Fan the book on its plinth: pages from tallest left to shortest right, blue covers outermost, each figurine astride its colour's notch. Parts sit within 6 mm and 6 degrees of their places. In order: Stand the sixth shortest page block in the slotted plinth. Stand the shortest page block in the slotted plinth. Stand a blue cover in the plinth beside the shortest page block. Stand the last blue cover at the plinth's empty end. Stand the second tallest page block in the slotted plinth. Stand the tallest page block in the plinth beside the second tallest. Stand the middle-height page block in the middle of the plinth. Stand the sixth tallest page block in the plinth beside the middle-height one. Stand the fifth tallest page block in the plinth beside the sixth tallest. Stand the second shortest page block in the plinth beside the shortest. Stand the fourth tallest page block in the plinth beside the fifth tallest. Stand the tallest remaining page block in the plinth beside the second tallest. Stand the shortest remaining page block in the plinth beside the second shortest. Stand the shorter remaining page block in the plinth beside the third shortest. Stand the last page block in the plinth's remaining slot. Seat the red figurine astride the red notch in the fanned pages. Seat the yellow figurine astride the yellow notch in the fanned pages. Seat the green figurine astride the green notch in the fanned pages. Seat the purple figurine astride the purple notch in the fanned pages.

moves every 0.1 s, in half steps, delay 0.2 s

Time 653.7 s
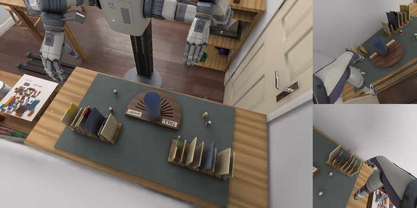C563 R414619350500600500468500405096t515488623i521606624m504606625r487607622l472604602e367601429 L537625375500600500532500595096t515512623i521394624m504394625r487393622l472396602e588633441

hold
R500496500 L500496500
R500484500e500484500 L500484500e500484500
R500466500e500466500 L500466500e500466500
R500450500e500452500 L500452500e498454499
R502442501e503448500 L499442502e498448496
R502442501e504446501 L500442500e498446496
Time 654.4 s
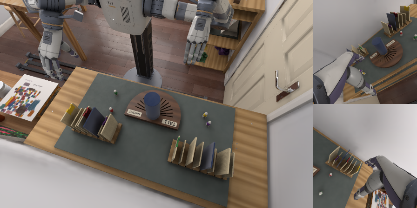C563 R414616350500600500468500405096t515488623i521606624m504606625r487607622l472604602e367597429 L537622375500600500532500595096t515512623i521394624m504394625r487393622l472396602e588629441

R500450500e502452501 L500450500e498452499
R498460499e500458500 L500460500e500458500
R498462499e498460499 L500460500e500460500
R500458500e500456500 L500458500e502456501
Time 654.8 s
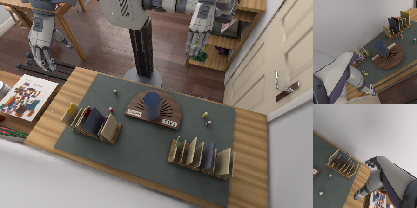C563 R414604351500600500468500405096t515488623i521606624m504606625r487607622l472604602e367587429 L537611375500600500532500595096t515512623i521394624m504394625r487393622l472396602e587619440

R500458500e500456500 L500458500e502456501
R500466500e496462499 L500468500e502462504
R500482500e496474499 L500482500e502476507
Re496492499
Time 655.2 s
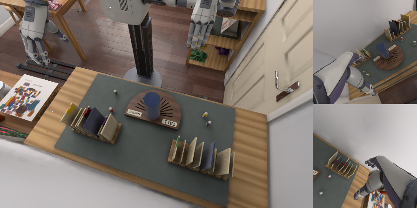C563 R414596350500600500468500405096t515488623i521606624m504606625r487607622l472604602e367578429 L537602375500600500532500595096t515512623i521394624m504394625r487393622l472396602e587610440

hold
hold
hold
hold
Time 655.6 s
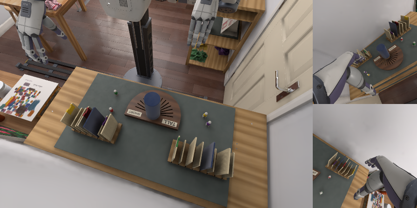C563 R414594350500600500468500405096t515488623i521606624m504606625r487607622l472604602e367575429 L537600375500600500532500595096t515512623i521394624m504394625r487393622l472396602e588607441

B500502500
B500508501
B500519502
B499532503
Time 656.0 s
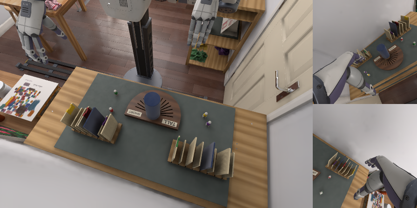C563 R414594350500600500468500405096t515488623i521606624m504606625r487607622l472604602e367575429 L537600375500600500532500595096t515512623i521394624m504394625r487393622l472396602e588607441

L511504496 B499543503
B499552504
B499559505
B499564506
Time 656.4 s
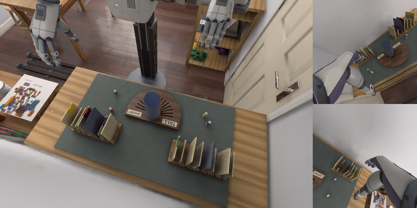C563 R429594346500600500469500405096t515488623i521606624m504606625r487607622l472604602e379576425 L552600372500600500531500595096t515512623i521394624m504394625r487393622l472396602e600607438

B500566506
B500567506
B500565505
B500561505
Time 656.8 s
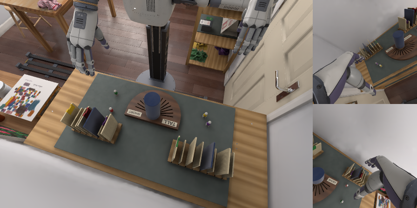C563 R454594338500600500470500405096t515488623i521606624m504606625r487607622l472604602e405575415 L577600366500600500530500595096t515512623i521394624m504394625r487393622l472396602e626607433

B500556505
B501549505
B501539503
B500528502
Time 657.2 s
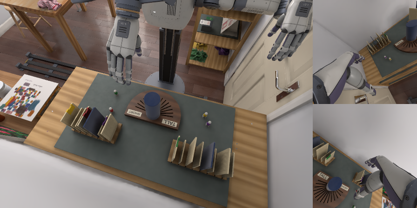C563 R486594329500600500472500404096t515488623i521606624m504606625r487607622l472604602e432575406 L608600358500600500528500596096t515512623i521394624m504394625r487393622l472396602e652607427

B500517501
hold
hold
hold
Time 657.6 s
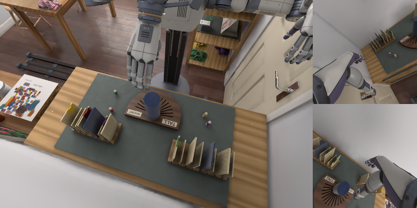C563 R497594325500600500473500404096t515488623i521606624m504606625r487607622l472604602e445575402 L619600355500600500528500596096t515512623i521394624m504394625r487393622l472396602e665607424

hold
hold
hold
hold
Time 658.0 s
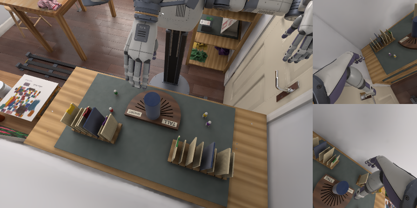C563 R495594325500600500472500404096t515488623i521606624m504606625r487607622l472604602e445575402 L617600356500600500528500596096t515512623i521394624m504394625r487393622l472396602e665607424

hold
hold
hold
hold
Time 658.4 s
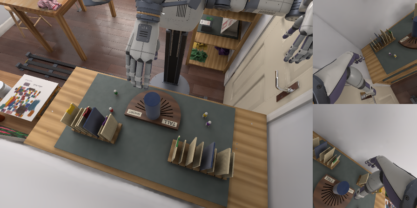C563 R496594325500600500473500404096t515488623i521606624m504606625r487607622l472604602e445575402 L618600356500600500528500596096t515512623i521394624m504394625r487393622l472396602e665607424

hold
Lr500504501
Li501500500m501500500r500524499l501512505
Li502500500m502500500r501558481l505543504
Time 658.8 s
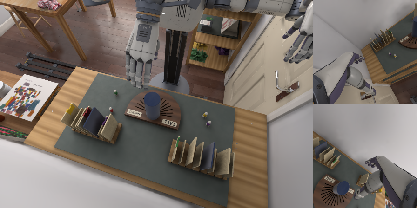C563 R496594325500600500473500404096t515488623i521606624m504606625r487607622l472604602e445575402 L618600356500600500528500596096t515512623i521394624m504394625r487393622l472396602e665607424

Lr502560455l507563481
Li502500500r502539451l505551456
Lr502512467l503523457
hold
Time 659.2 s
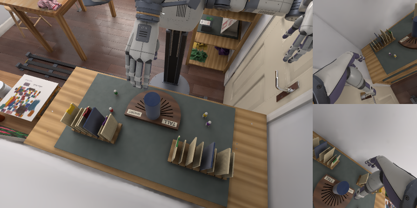C563 R496594325500600500473500404096t515488623i521606624m504606625r487607622l472604602e445575402 L618600356500600500528500596096t515512623i523395624m506394625r489456592l477451597e665607424

Ll500499491
Lr500499495l500499496
Rr500497501
Ri501500500m501500500r500476499l501488505
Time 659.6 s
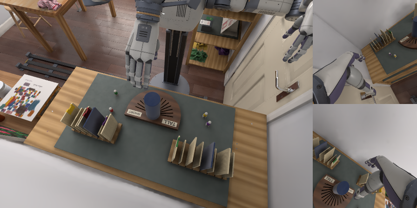C563 R496594325500600500473500404096t515488623i521606624m504606625r487607622l472604602e445575402 L618600356500600500528500596096t515512623i524395624m506394625r490461571l479461561e665607424

Ri502500500m502500500r501442481l504457504
Rr502440455l507437481
Ri502500500r503461449l506449456
Rr502489464l503477457
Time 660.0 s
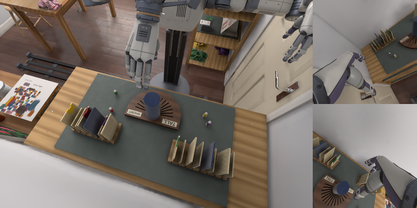C563 R496594325500600500473500404096t515488623i522605624m505606625r487564614l474576609e445575402 L618600356500600500528500596096t515512623i524395624m506394625r490460566l478461560e665607424

Rl500498474
Rr500500495l500501494
Rl501500498
Rl501500498
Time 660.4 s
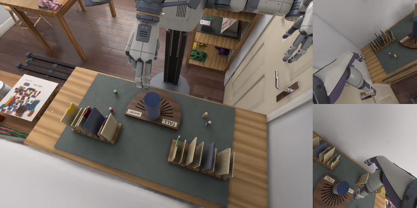C563 R496594325500600500473500404096t515488623i524605624m506606625r490540568l478539562e445575402 L618600356500600500528500596096t515512623i524395624m506394625r490460566l478461560e665607424

Rr500500499 L498502499500502500500
L500504497500504500500
L500506497500506500500
L498506496498508499500
L498506493498510499500
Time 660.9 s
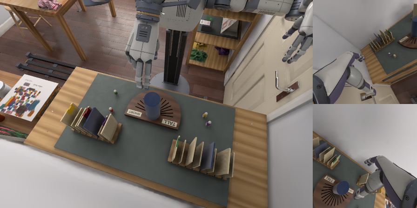C563 R496594325500600500473500404096t515488623i524605624m506606625r490540566l479539560e445575402 L618601355500600500530500596096t515512623i524395624m506394625r490460566l478461560e665607424

Re500500500 L496508492498514499500e498508496
L496510492498516499500e497512495
L495512490497516500500e497510495
L493514489497518500500e497512497
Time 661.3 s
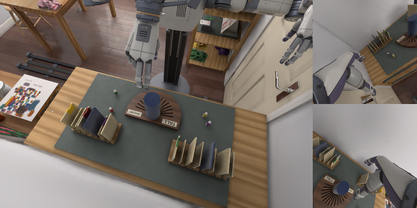C563 R496594325500600500473500404096t515488623i524605624m506606625r490540566l479539560e445575402 L617602354501600499537501593096t515512623i524395624m506394625r490460566l478461560e665608424

L492514488497520500500e498510496
L490514487496522499500e497510495
L490518484496522499500e498512496
L489516482493524499500e496516492
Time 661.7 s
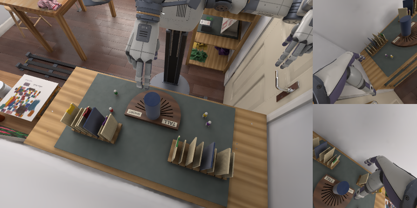C563 R496594325500600500473500404096t515488623i524605624m506606625r490540566l479539560e445575402 L616605352501600497549502587096t515512623i524395624m506394625r490460566l478461560e665610423

L486518483493526499500e495514488
L483518480493528499500e496516489
L480518478492528501500e495512488
L477518478489530501500e495516488
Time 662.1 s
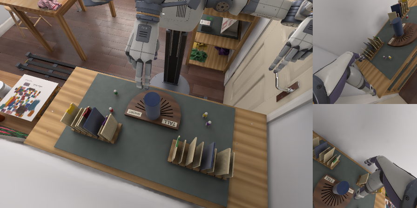C563 R496594325500600500473500404096t515488623i524605624m506606625r490540566l479539560e445576402 L613608348501600492563505577096t515512623i524395624m506394625r490460566l478461560e664613421

L475518476489530501500e495512488
L473518477487530500500e493512484
L470516474487530500500e491512479
L468514473486532498500e489510475
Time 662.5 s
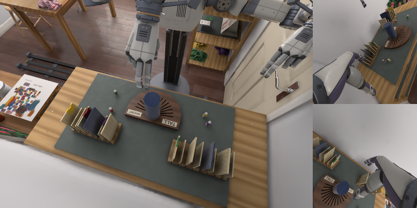C563 R496594325500600500473500404096t515488623i524605624m506606625r490540566l479539560e445575402 L608612343498599486578510562096t515512623i524395624m506394625r490460566l478461560e663615419

L467514474486532498500e489506475
L464514475483530499500e491506479
L462512473483530499500e491506479
L462510473483530499500e489500475
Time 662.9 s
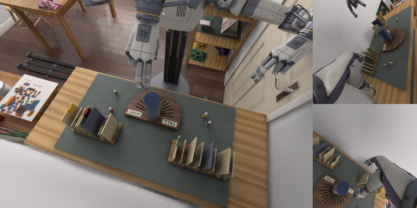C563 R496594325500600500472500404096t515488623i524605624m506606625r490540566l479539560e445575402 L602615338496597476590514542096t515512623i524395624m506394625r490460566l478461560e661617414

L462508473481528497500e488500474
L461506475480526499500e490498478
L461506475481526497500e491494479
L463504476480526496500e491490479
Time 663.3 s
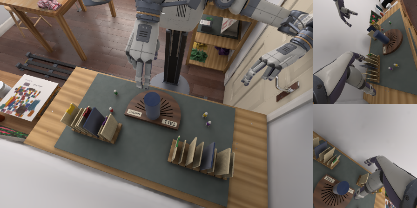C563 R496594325500600500473500404096t515488623i524605624m506606625r490540566l479539560e445575402 L594616332491593465596517521096t515512623i524395624m506394625r490460566l478461560e659617409

L465502476480524496500e490490478
L468502478483522496500e493488484
L470502480483520496500e493482484
L471500481481520494500e491484482
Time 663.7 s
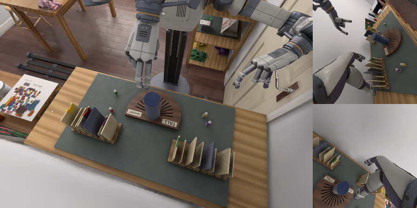C563 R496594325500600500472500404096t515488623i524605624m506606625r490540566l479539560e445575402 L586617326487588455599515501096t515512623i524395624m506394625r490460566l478461560e657615405

L474500481481518494500e495484488
L477500481483516496500e493484486
L480498483485514496500e493484486
L483498486485512496500e496486492
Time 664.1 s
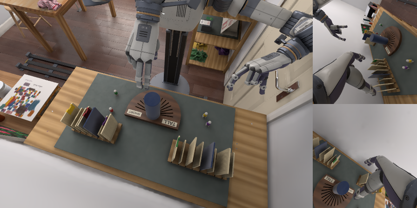C563 R496594325500600500473500404096t515488623i524605624m506606625r490540566l479539560e445575402 L581617322484583446598511486096t515512623i524395624m506394625r490460566l478461560e656612401

L485498487485512496500e495486490
L489498488488510495500e496486492
L491498489490508497500e497490495
L492498491490506497500e498490496
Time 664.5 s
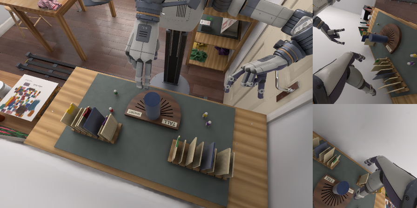C563 R496594325500600500473500404096t515488623i524605624m506606625r490540566l479539560e445575402 L577616319481578440597506477096t515512623i524395624m506394625r490460566l478461560e654609399

L492498491493506496500e498490496
L495500493494506498500e500492497
L497500495496504499500e500496497
L500500497496502499500e501496498
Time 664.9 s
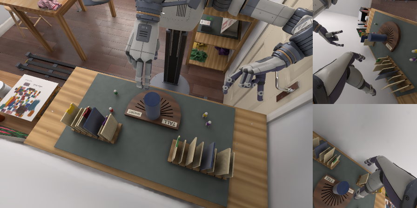C563 R496594325500600500473500404096t515488623i524605624m506606625r490540566l479539560e445575402 L576616317480574436596501472096t515512623i524395624m506394625r490460566l478461560e654607398

L498498499
hold
hold
hold
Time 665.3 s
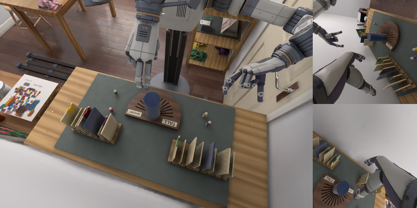C563 R496594325500600500473500404096t515488623i524605624m506606625r490540566l479539560e445575402 L575616316480573435596500471096t515512623i524395624m506394625r490460566l478461560e654606398

hold
R503502500500500497500
R509506502502498494500
R512508505505498488500
R518512507504498483500e490504502
R523514509507496477500e486504504
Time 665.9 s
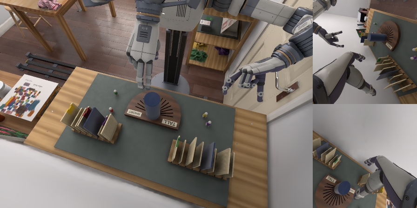C563 R497594326503600501473502404096t515488623i524605624m506606625r490540566l479539560e445576402 L575616316480573435596500471096t515512623i524395624m506394625r490460566l478461560e654606398

R529514512509496471500e486506504
R534514516511496465500e483514501
R538512520512498461500e482512503
R545508525516498456500e476516506
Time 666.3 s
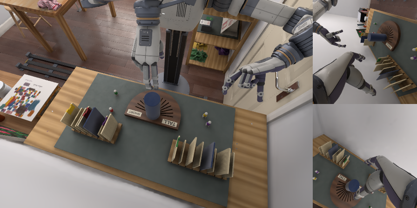C563 R503597328520598506476511403096t515488623i524605624m506606625r490540566l479539560e442577402 L575616316480573435596500471096t515512623i524395624m506394625r490460566l478461560e654606398

R548504527519498450500e478518505
R549496531523500446500e474522506
R550488534525502443500e472522508
R547478537529504438500e472520508
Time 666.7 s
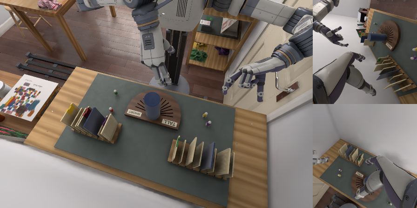C563 R513598333549585518484529405096t515488623i524605624m506606625r490540566l479539560e438580403 L575616316480573435596500471096t515512623i524395624m506394625r490460566l478461560e654606398

R544466538533506433500e471522509
R539454538538508430500e466530513
R528442535542510428500e467530511
R518432531549512426500e466528516
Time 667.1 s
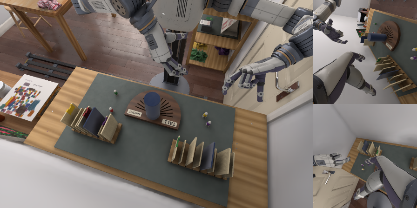C563 R524592341580551530499552415096t515488623i524605624m506606625r490540566l479539560e433585405 L575616316480573435596500471096t515512623i524395624m506394625r490460566l478461560e654607398

R505424522555514426500e467528517
R490418512559514424500e466530518
R475414502563514422500e465534520
R457416492569514422500e463536521
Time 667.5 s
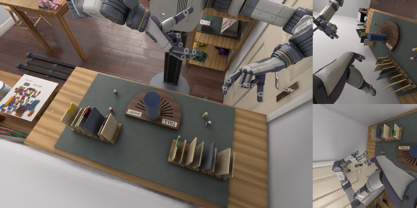C563 R528575347595494530524573436096t515488623i524605624m506606625r490540566l479539560e426590408 L575616316480573435596500471096t515512623i524395624m506394625r490460566l478461560e654607398

R440422481573514423500e465536523
R425430471576514423500e465532526
R412442462576514426500e465530528
R400454454576514426500e464526533 Le500506497
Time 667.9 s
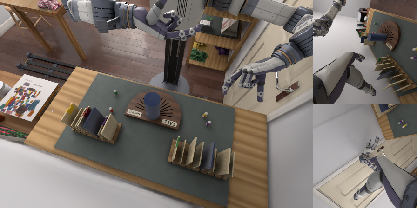C563 R518556344578438503560574469096t515488623i524605624m506606625r490540566l479539560e419596412 L575616316480573435596500471096t515512623i524395624m506394625r490460566l478461560e654606398

R390470451576516428500e465526536
R382490450578516430500e462524541 Le500504497
R379504455575518433500e461518546 Le501498498
R378524462576520438500e462516551
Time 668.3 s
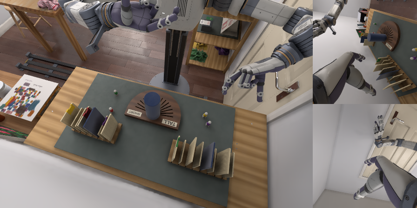C563 R496547332538419455589545494096t515488623i524605624m506606625r490540566l479539560e411602418 L575616316480573435596500471096t515512623i524395624m506394625r490460566l478461560e654606398

R384542473573520444500e465516554 Le500502497
R391560483574520450500
R402574495574518456500
R410586510572518461500e468506557
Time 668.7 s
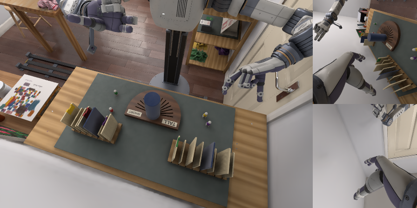C563 R470554323499446416600507495096t515488623i524605624m506606625r490540566l479539560e404605428 L575616316480573435596500471096t515512623i524395624m506394625r490460566l478461560e654607398

R418592522568516469500e469504561
R425598533566514478500e472502560
R430596543564514483500
R438594552560512488500
